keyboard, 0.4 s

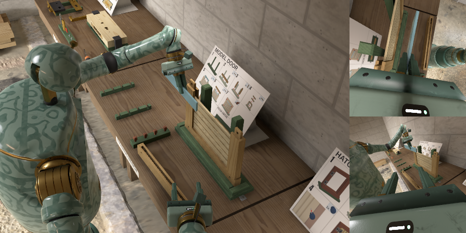R 33 903 756, -6 16 99, 100 1 5, 54. L 34 1014 1338, 24 85 -47, -89 -1 -46, 6. Base. Camera 1323, 0 65 76, 100 0 0

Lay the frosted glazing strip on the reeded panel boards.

L> d85 r25 s65 x6
